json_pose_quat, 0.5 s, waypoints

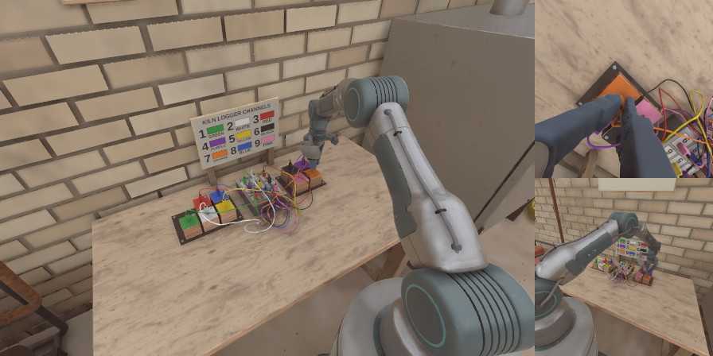R 675 -286 107, -2 4 -100, -41 91 4, 6. Base. Camera 45 324 760, 66 -40 -64, -54 -84 -3
{"arm": {"position": [0.675, -0.286, 0.107], "rotation": [0.004, 0.210, -0.977, -0.020], "gripper": 0.006}, "base": [0.000, 0.000, 0.000]}

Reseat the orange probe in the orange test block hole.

{"arm": {"position": [0.673, -0.286, 0.092], "rotation": [0.005, 0.209, -0.978, -0.017], "gripper": 0.000}}
